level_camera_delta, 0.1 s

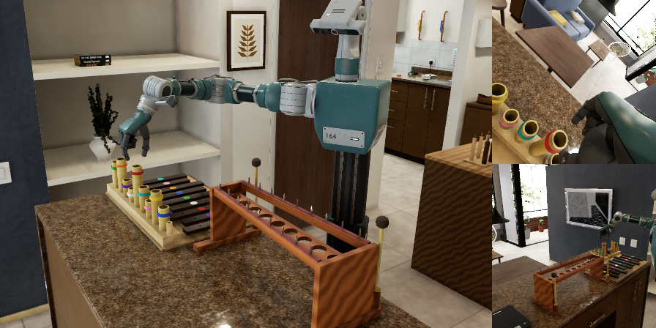R -343 450 1425, 0 100 0, -72 0 -70, 28, tips 15 17 124, 15 76 125, 6 43 74, -10 41 66, -22 39 60. Base. Camera 663, 0 32 95, 100 -1 0

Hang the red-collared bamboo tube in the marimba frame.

R500509499500500500500t500500500m500500500r500500500l500500500
